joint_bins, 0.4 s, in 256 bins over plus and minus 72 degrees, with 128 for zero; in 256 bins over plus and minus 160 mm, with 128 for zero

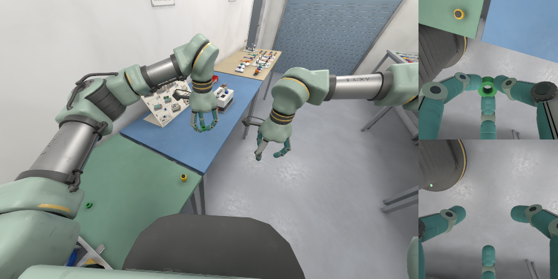R joints 114 40 -111 116 -104 93 -91, 439 -180 1100, 0 0 -100, 70 -71 0, 60, tips 0 -38 146, 33 19 146, -33 19 147. L joints 93 17 -75 89 -137 134 44, 508 47 1149, 0 0 -100, 94 35 0, 16, tips 0 16 146, 15 -8 146, -13 -8 146. Torso joints 456. Base. Camera 108 4 1493, 70 4 -72, 5 -100 0

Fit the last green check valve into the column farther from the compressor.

128 128 128 127 128 128 128 108 128 128 128 128 128 128 128 128 128 128 128 128 127 128 128 127 2 128 128 128 128 128 128 128 128 128 128 121 118 142
